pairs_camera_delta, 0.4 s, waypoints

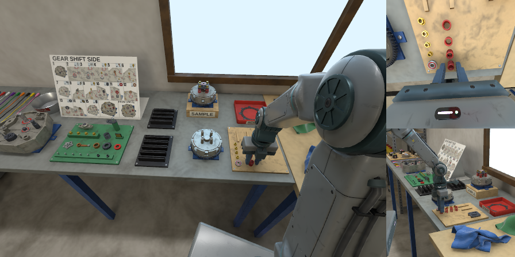R 231 128 679, 0 70 72, 100 4 -4, 26. Base. Head 21 46. Camera 617, 0 -69 -72

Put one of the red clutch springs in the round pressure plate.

position x=+0 y=+0 z=+0 grip=-26 | head pan=-0.1 tilt=+0.0
